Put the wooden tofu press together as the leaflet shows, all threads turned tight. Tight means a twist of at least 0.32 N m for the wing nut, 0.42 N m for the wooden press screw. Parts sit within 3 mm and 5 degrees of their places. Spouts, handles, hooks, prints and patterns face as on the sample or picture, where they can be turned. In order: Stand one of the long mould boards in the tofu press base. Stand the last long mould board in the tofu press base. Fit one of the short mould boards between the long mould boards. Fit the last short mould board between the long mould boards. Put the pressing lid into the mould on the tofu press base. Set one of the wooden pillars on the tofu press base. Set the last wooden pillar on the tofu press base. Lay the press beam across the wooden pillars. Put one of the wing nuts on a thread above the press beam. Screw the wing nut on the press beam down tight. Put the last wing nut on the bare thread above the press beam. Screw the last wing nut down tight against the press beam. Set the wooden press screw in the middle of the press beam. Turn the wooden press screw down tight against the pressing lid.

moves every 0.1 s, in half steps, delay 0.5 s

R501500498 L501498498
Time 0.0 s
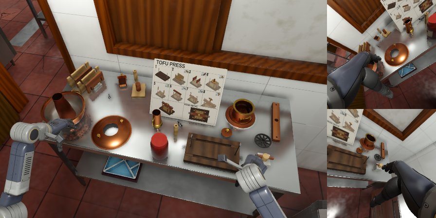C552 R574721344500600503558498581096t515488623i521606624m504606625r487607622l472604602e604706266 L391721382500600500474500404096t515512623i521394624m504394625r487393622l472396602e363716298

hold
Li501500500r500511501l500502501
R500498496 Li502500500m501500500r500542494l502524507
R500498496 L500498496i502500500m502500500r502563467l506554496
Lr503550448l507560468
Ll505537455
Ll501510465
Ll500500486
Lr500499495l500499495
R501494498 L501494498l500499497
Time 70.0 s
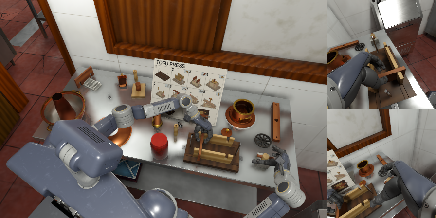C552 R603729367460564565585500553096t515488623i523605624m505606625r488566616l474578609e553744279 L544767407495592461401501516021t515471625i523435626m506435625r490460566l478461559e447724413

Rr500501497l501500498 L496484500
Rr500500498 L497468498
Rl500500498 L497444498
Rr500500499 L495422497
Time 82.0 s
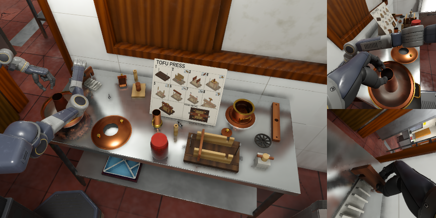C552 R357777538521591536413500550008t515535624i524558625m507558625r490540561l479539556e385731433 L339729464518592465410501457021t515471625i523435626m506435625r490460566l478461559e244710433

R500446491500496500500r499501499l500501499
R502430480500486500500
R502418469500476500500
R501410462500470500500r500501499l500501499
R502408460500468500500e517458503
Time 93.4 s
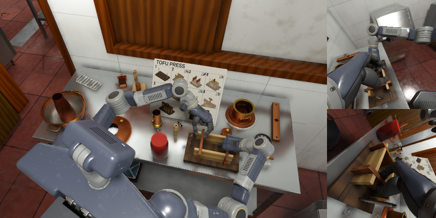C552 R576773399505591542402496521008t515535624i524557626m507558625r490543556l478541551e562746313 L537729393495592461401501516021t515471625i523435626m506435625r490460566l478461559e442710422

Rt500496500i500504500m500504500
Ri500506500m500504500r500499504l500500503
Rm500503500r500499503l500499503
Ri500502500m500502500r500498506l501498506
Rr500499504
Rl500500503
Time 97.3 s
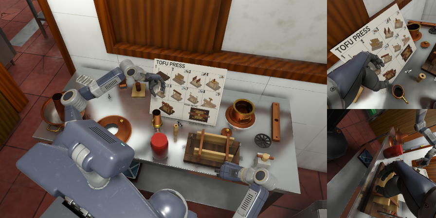C552 R567766360505591542402496521021t515529624i524565626m507565625r490541565l479539559e556751278 L484739470525594478438498421043t515482625i523424626m506424625r490460566l478461559e387713426

R499500497 L438520580503466502500e503496502
L441532579502468501500e510502503
L445540577502468501500
L450554568503470502500
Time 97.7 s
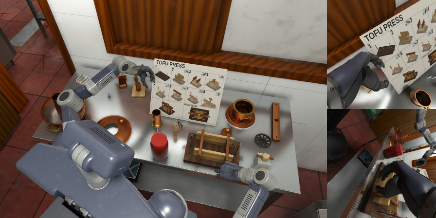C552 R567766360505591542402496521021t515529624i524565626m507565625r490541565l479539559e556751278 L472741487528595485458498409043t515482625i523424626m506424625r490460566l478461559e385713425

L456570558502474504500
L470578541502482501500
L482578524502490501500
L490564510502496501500
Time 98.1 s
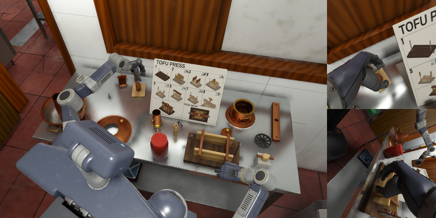C552 R567766360505591542402496521021t515529624i524565626m507565625r490541565l479539559e556751278 L459747505530595493483499402043t515482625i523424626m506424625r490460566l478461559e385712425

L496542502e509512500
L499520497e504504500
L499504497500498500500
L499498497
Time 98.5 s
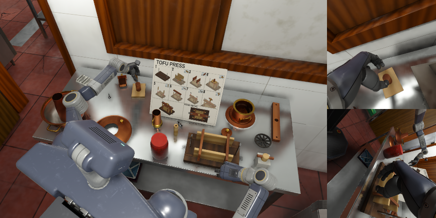C552 R567766360505591542402496521021t515529624i524565626m507565625r490541565l479539559e556751278 L450765517529596499500499400043t515482625i523424626m506424625r490460566l478461559e390720426

hold
hold
hold
R499500497
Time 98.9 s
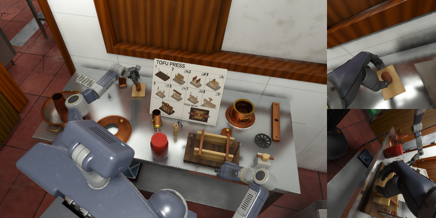C552 R567766360505591542402496521021t515529624i524565626m507565625r490541565l479539559e556751278 L450771518529596500500500400043t515482625i523424626m506424625r490460566l478461559e390722426

R502502497 L500498496
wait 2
R498498499
hold
L497504498
L498514496
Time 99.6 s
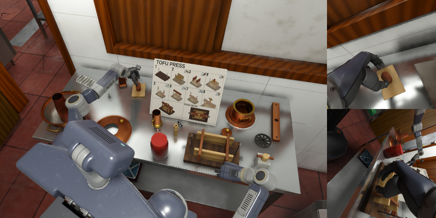C552 R567767360505591542402496521021t515529624i524565626m507565625r490541565l479539559e556751278 L450771518529596500501500400043t515482625i523424626m506424625r490460566l478461559e390722426

L499522497
L498526499
L498524499
L499522497
L499514497
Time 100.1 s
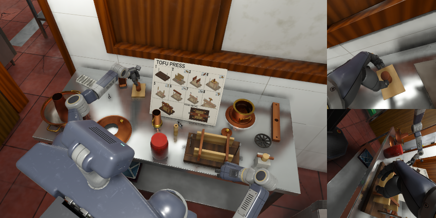C552 R567767360505591542402496521021t515529624i524565626m507565625r490541565l479539559e556751278 L450772518529596500501499400043t515482625i523424626m506424625r490460566l478461559e390723426

L499504497
L499500497
hold
hold
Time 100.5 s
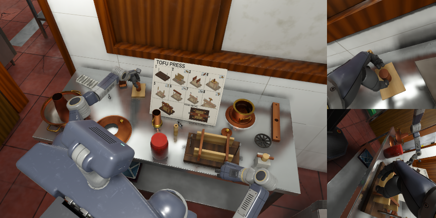C552 R567767360505591542402496521021t515529624i524565626m507565625r490541565l479539559e556751278 L450778518529596500501499400043t515482625i523424626m506424625r490460566l478461559e391725425

Lt500493500i500506500m500505500
hold
Lt500493500i500507500m500505500
Lt500494500i500507500m500505500
Lt500495500i500507500m500505500
Lt500500499i500502499m500505500
